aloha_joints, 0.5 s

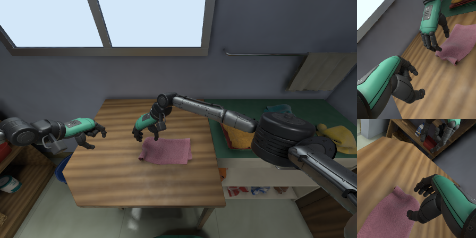R joints 71 5 -84 61 92 -54 -43, 491 133 879, 0 -3 -100, 1 100 -3, 52, tips 15 14 125, 21 80 125, 4 81 125, -12 81 121, -28 83 109. L joints -4 91 -16 118 78 -24 2, 439 308 933, 12 -7 -99, -86 48 -14, 24, tips 15 -19 124, 15 -74 125, 6 -44 74, -10 -40 66, -22 -39 59. Torso joints 316. Base. Head 0 41. Camera 109 0 1375, 71 0 -70, 0 -100 0
[-0.072, 1.590, -0.272, 2.065, 1.364, -0.427, 0.035, 0.25, 0.015, -0.019, 0.124, 0.015, -0.074, 0.125, 0.006, -0.044, 0.074, -0.010, -0.040, 0.066, -0.022, -0.039, 0.059, 1.240, 0.090, -1.465, 1.058, 1.603, -0.950, -0.745, 0.54, 0.015, 0.014, 0.125, 0.021, 0.080, 0.125, 0.004, 0.081, 0.125, -0.012, 0.081, 0.121, -0.028, 0.083, 0.109, 0.316, 0.000, 0.000, 0.000, 0.000, 0.723]

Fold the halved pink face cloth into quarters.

[-0.072, 1.592, -0.272, 2.065, 1.367, -0.425, 0.033, 0.25, 0.015, -0.019, 0.124, 0.015, -0.074, 0.125, 0.006, -0.044, 0.074, -0.010, -0.040, 0.066, -0.021, -0.039, 0.060, 1.241, 0.283, -1.447, 1.242, 1.644, -0.949, -0.753, 0.68, 0.015, 0.008, 0.125, 0.021, 0.087, 0.125, 0.004, 0.087, 0.125, -0.012, 0.088, 0.121, -0.027, 0.089, 0.109, 0.316, 0.000, 0.000, 0.000, -0.001, 0.723]
